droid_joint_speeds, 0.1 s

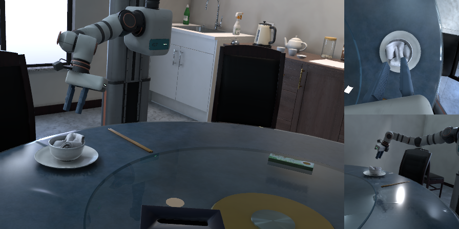R joints 23 72 60 -131 80 30, 409 -601 169, 19 -38 -91, -87 -49 3, 32. Torso joints 749. Camera 1566 -1222 576, -70 65 -30, 66 75 9

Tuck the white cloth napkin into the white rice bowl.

[0.01, 0.03, 0.05, -0.01, 0.07, 0.04, 0.25, 0.000]
